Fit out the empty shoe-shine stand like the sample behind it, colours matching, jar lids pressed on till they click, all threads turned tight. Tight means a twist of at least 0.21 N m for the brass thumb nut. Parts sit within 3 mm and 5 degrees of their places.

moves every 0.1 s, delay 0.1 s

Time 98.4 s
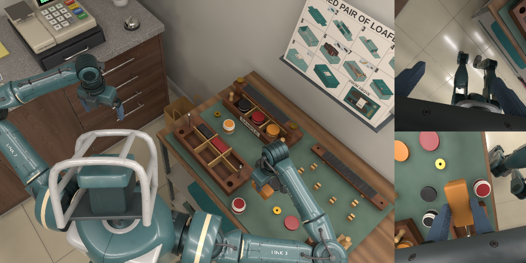C557 R556762375500600499420499440033e589727310 L426729420501600500596499473110e358687391

R479480545e496476550
R478485546501499500500e491478551
R478493546e488484549
R478502545500499500500e486489546
R481516541501499500500
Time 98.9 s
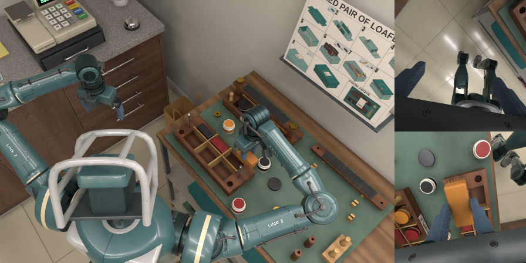C557 R545756397500600499421499439033e585717333 L426729420501600500596499473110e358687391

R484530535501499500500
R490543523
R495549514
R498545506
R499536502
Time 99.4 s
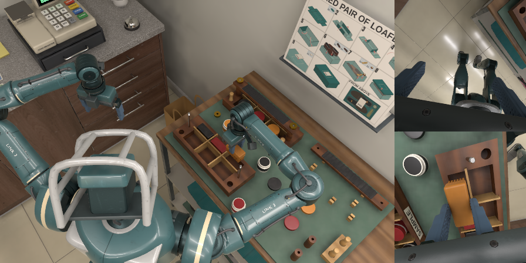C557 R538775411500600499421499438033e580721349 L426729420501600500596499473110e358687391

R500520501
hold
hold
R500500499
R500501500500499500500
R500508500
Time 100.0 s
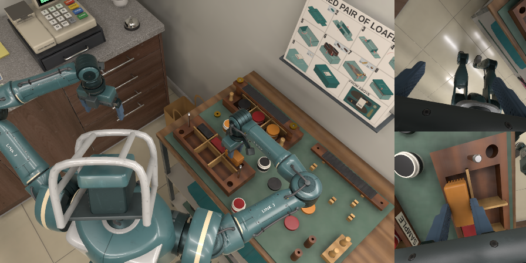C557 R538783412499600500421499438033e580725349 L426729420501600500596499473110e358687391

R500516500500499499500
R500519500e500503501
R500518500
R500516500
R501515500
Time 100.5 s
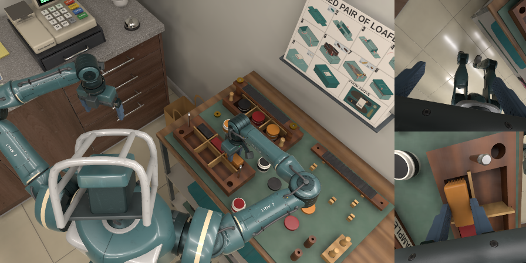C557 R538791412500600500422500437033e580728350 L426729420501600500596499473110e358687391

R501509500
R500504500
hold
hold
hold
R500501500500500500510
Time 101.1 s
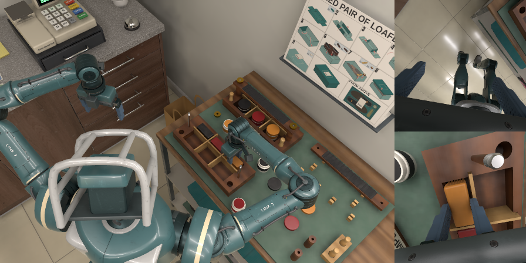C557 R538794412500600500422500437033e580729350 L426729420501600500596499473110e358687391

R500501500500500500506
hold
hold
R501492499500499500500
R503476498500498500500
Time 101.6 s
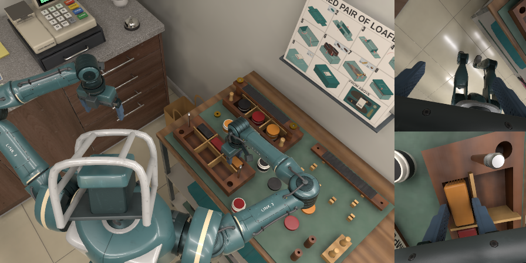C557 R538794412500600500422500437039e580729350 L426729420501600500596499473110e358687391

R509461495500496500533
R515453492500493500500
R522455489500490500500
R529462486500486500500
R534481483499484500500
